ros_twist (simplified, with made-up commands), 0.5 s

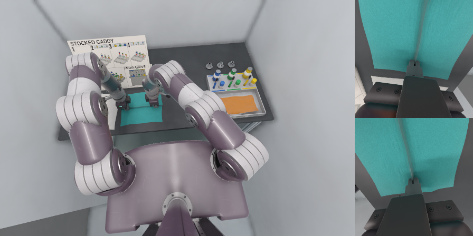R 471 82 13, 0 0 -100, 100 0 0, 2. L 471 260 13, 0 0 -100, -100 1 0, 2. Base. Head -6 66. Camera 1 -4 854, 40 -4 -91, -10 -100 0

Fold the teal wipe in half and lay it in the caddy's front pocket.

right_twist: {linear: {x: 0.000, y: -0.001, z: 0.072}, angular: {x: 0.00, y: 0.00, z: 0.00}}
right_gripper: {position: 0.000}
left_twist: {linear: {x: 0.000, y: -0.002, z: 0.071}, angular: {x: 0.00, y: 0.00, z: 0.00}}
left_gripper: {position: 0.000}
cmd_vel: {linear: {x: 0.000, y: 0.000}, angular: {z: 0.000}}
head: {pan: 0.00, tilt: 0.00}
